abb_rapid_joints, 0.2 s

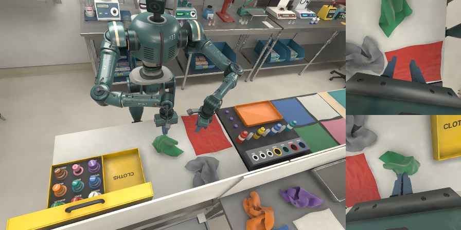R joints 69 21 -76 95 62 -94 70, 478 -51 162, 15 0 -99, -1 -100 0, 2. L joints 74 32 -80 88 82 -90 -61, 493 132 168, -6 -8 -100, -90 43 2, 36. Torso joints 489. Base. Camera 961 -267 961, -57 28 -77, 30 94 13
T_ROB_R: MoveAbsJ [68.5,21.3,-76.4,94.8,62.3,-94.0,69.6], vmax, fine, tool0;
T_ROB_R: g_MoveTo 2.1;
T_ROB_L: MoveAbsJ [74.2,32.5,-79.6,87.8,81.9,-89.6,-61.2], vmax, fine, tool0;
T_ROB_L: g_MoveTo 36.1;
Set_torso [488.5];
Set_base [0.0,0.0,0.0];

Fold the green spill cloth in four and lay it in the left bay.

T_ROB_R: MoveAbsJ [68.6,20.7,-77.1,89.0,61.2,-90.8,64.9], vmax, fine, tool0;
T_ROB_R: g_MoveTo 0.0;
T_ROB_L: MoveAbsJ [73.0,36.0,-78.7,90.9,81.3,-88.8,-52.8], vmax, fine, tool0;
Set_base [0.0,-0.2,0.0];
